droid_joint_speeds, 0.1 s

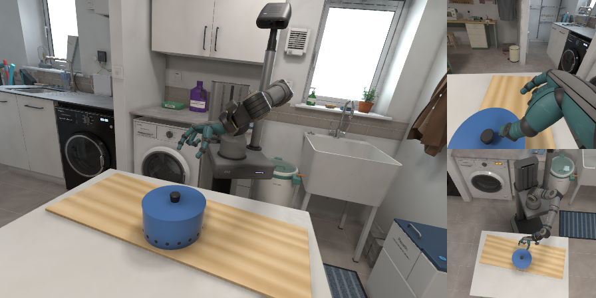R joints -42 47 -78 90 -5 60 134, 488 -242 219, 43 -50 -75, -76 -65 0, 41, tips 13 3 104, 13 76 105, 6 37 62. Torso joints 544. Camera 1037 -278 422, -92 22 -33, 19 97 12

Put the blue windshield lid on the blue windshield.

done
